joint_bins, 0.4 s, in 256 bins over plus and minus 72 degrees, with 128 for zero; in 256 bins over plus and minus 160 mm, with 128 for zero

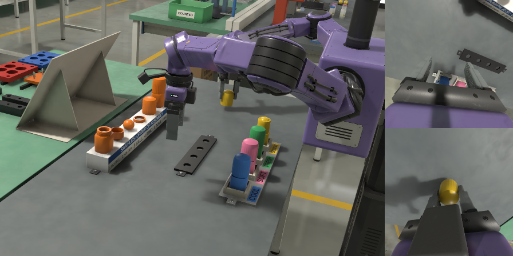R joints 108 70 61 111 -62 -91 -51, 464 -324 59, 1 0 -100, 88 47 0, 46. L joints 146 57 36 116 -40 -91 -99, 446 279 171, 0 0 -100, 21 -98 0, 80. Torso joints 704. Base. Camera 69 1294 682, 28 -86 -42, -93 -35 9

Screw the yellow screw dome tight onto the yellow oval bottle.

131 126 137 152 136 118 100 102 128 128 128 128 128 128 128 217 128 128 128 128
